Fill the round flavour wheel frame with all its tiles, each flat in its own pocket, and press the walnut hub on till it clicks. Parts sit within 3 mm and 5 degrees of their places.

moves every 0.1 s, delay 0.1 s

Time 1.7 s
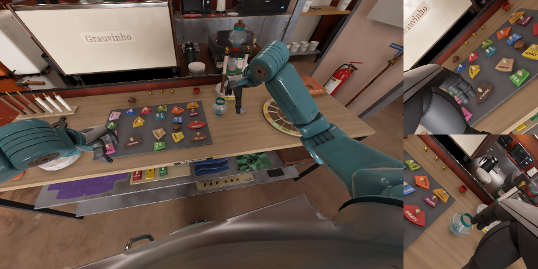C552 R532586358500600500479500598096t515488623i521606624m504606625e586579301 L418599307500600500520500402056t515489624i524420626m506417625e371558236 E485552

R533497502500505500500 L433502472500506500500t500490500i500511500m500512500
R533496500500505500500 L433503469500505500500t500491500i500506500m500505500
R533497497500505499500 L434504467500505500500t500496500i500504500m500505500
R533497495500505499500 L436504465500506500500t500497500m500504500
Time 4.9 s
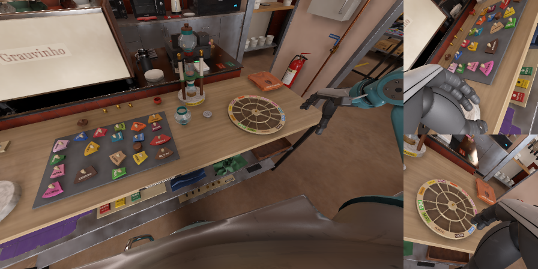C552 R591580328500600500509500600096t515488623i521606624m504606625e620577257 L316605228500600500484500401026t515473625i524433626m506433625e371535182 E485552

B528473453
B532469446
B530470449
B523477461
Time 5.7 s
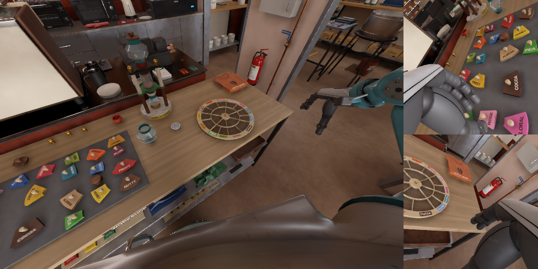C552 R591580328500600500509500600096t515488623i521606624m504606625e620577257 L316605228500600500484500401026t515473625i524433626m506433625e372535182 E485552

B535477450
B538475447
B533478452
B523485466
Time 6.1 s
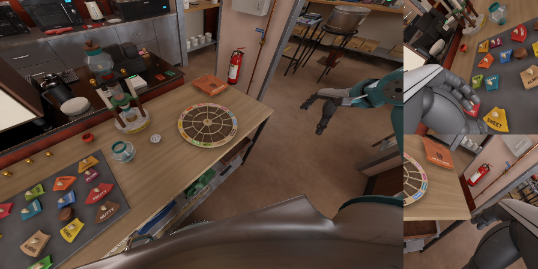C552 R591581328500600499509501600096t515488623i521606624m504606625e619577255 L316605227500600500483500401026t515473625i524433626m506433625e371535177 E485552

B510494485
hold
hold
hold
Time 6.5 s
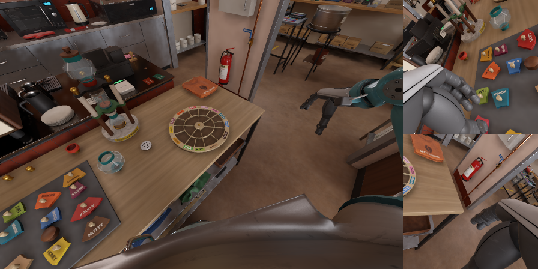C552 R591580328500600500509500600096t515488623i521606624m504606625e621577257 L316605228500600500483500401026t515473625i524433626m506433625e372535183 E485552

hold
hold
hold
hold
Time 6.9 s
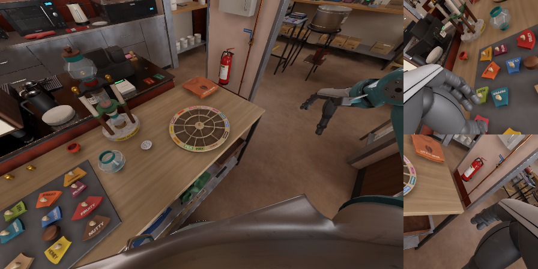C552 R591581328500600500509500600096t515488623i521606624m504606625e620577257 L316605228500600500483500401026t515473625i524433626m506433625e371535183 E485552

R500502500 L500502500
R500508501e497511502 L500507501e500507501
R500515501e495521505 L500515500e500516501
R500522500e494528504 L500522500e500522501
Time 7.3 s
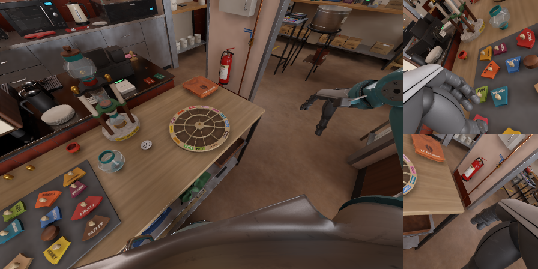C552 R591581328500600500509500600096t515488623i521606624m504606625e620577256 L316606227500600500483500401026t515473625i524433626m506433625e371535183 E485552

R500527500e494530501 L500527500e500524503
R500527500e494530501 L500527500e499524503
R500524500e495528503 L500524500e500523502
R500521500e496526504 L500521500e501522501
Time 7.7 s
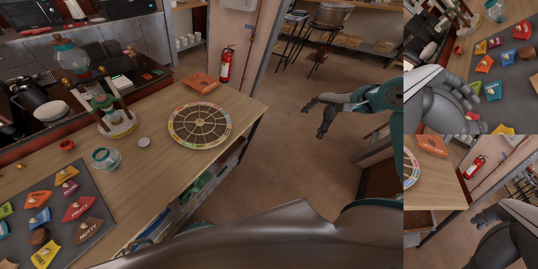C552 R592582326500600500509500600096t515488623i521606624m504606625e618580254 L317607225500600500483500401026t515473625i524433626m506433625e372535181 E485552

R500522500e496526504 L500522500e501523501
R500522500e496526504 L500521500e501524501
R500517500e498523507 L500517500e502523499
R500509499e499516507 L500509499e502516498
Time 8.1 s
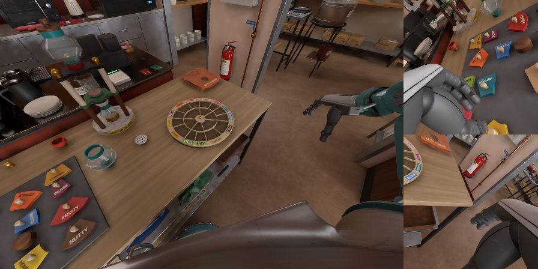C552 R593582323500600500509500600096t515488623i521606624m504606625e617582253 L317606222500600500483500401026t515473625i524433626m506433625e373535179 E485552

Re499507504 Le501507498
hold
R500500500 L500501500
hold
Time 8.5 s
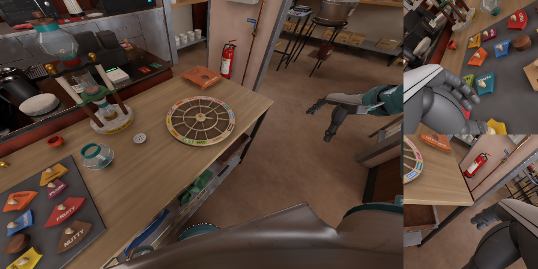C552 R593580321500600500509500600096t515488623i521606624m504606625e617583254 L318604221500600500483500401026t515473625i524433626m506433625e374536177 E485552

hold
E507500
E528500
E559500
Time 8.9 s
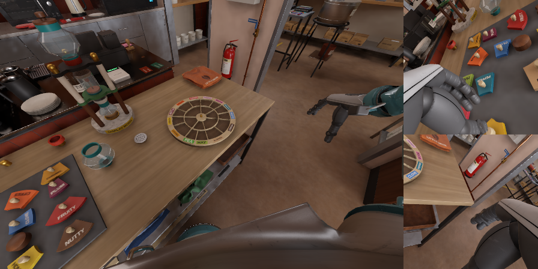C552 R595580320500600500510500599096t515488623i521606624m504606625e618583252 L317605224500600500482500402026t515473625i524433626m506433625e373536179 E486552

E592500
E619500
E637499
E644499
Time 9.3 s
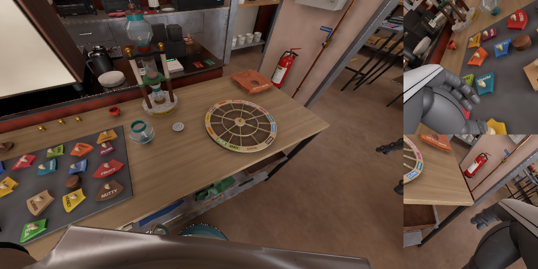C552 R623580274500600500549500587096t515488623i521606624m504606625e617583203 L331605296500600500444500417026t515473625i524433626m506433625e364536234 E509552

E638499
E621500
E593500
E558500
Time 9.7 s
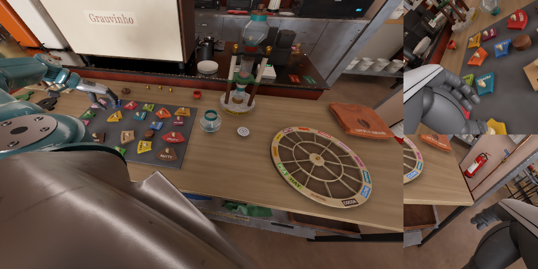C552 R627580197500600500589500545096t515488623i521606624m504606625e583583141 L397605379500600500407500462026t515473625i524433626m506433625e390536308 E543552

hold
hold
hold
hold
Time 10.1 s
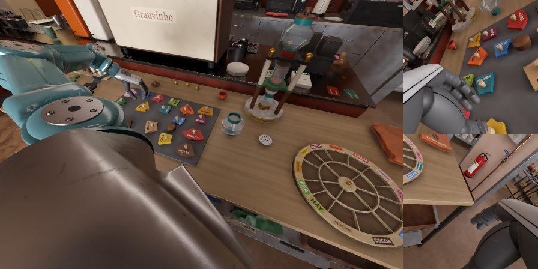C552 R622580179500600500595500532096t515488623i521606624m504606625e569583130 L420605392500600500403500476026t515473625i524433626m506433625e402536323 E552552

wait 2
L497503498
L490505496
L476507492e496507494
L468509489e494515493
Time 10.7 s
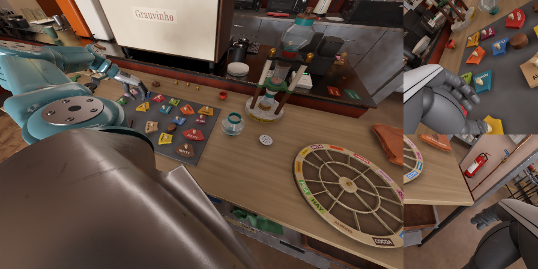C552 R622580179500600500595500532096t515488623i521606624m504606625e569583130 L417606391500600500403500476026t515473625i524433626m506433625e402536323 E552552

L483510500
L506509515
L520510520500500500500
L522512516
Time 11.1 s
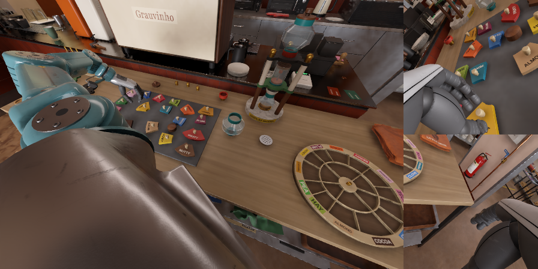C552 R622580179500600500595500532096t515488623i521606624m504606625e569583130 L413610393501600500403501476026t515473625i524433626m506433625e404542324 E552552

L513510509
L505507504
L502504501
L500502500
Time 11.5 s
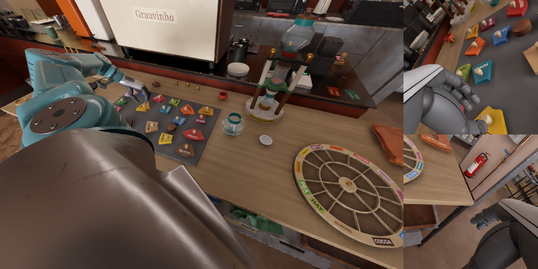C552 R622580179500600500595500532096t515488623i521606624m504606625e569583130 L418614396501600500403500476026t515473625i524433626m506433625e409543330 E552552

hold
L500500500
hold
Le499502498
Le498506496
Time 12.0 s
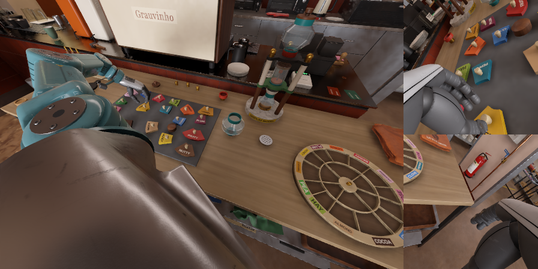C552 R622580179500600500595500532096t515488623i521606624m504606625e569583130 L418614396501600500403501476026t515473625i524433626m506433625e409543330 E552552

Le497510495
hold
Le499509498
Le499511497
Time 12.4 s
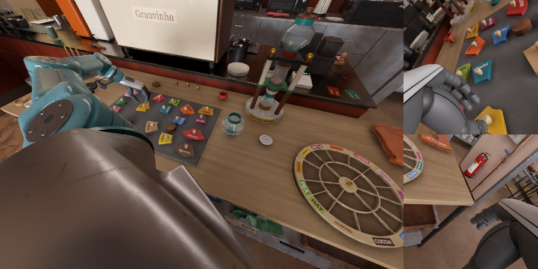C552 R622580179500600500595500532096t515488623i521606624m504606625e569583130 L418614396501600500403501476026t515473625i524433626m506433625e408545328 E552552

Le499512497
Le499511496
Le500511497
L500500500e501511498
